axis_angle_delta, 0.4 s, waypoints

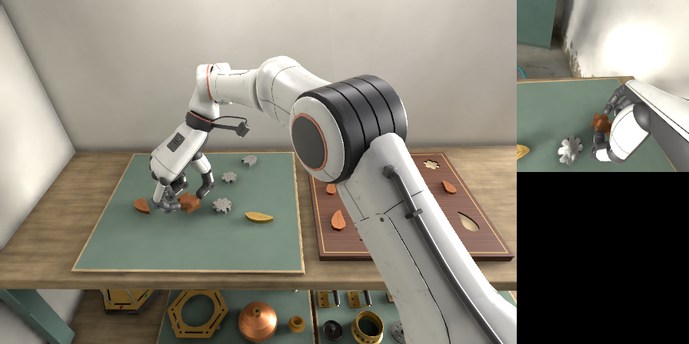R 459 522 44, -1 -2 -100, -78 63 -1, 27, tips 23 32 156, 24 97 156, 9 64 89, -14 61 80, -31 59 72. Base. Camera -35 213 605, 74 19 -65, 22 -97 -4

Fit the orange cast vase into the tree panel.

position: 5.0 -4.8 0.8; rotation: 0.00 -0.02 -1.00 33.8; gripper: 1.2; thumb: 0.1 1.5 -0.6; index: 0.2 -1.5 -0.6; middle: 0.0 0.0 0.0; ring: 0.0 0.0 0.0; little: 0.1 0.0 0.0
base: 0.0 0.0 0.0
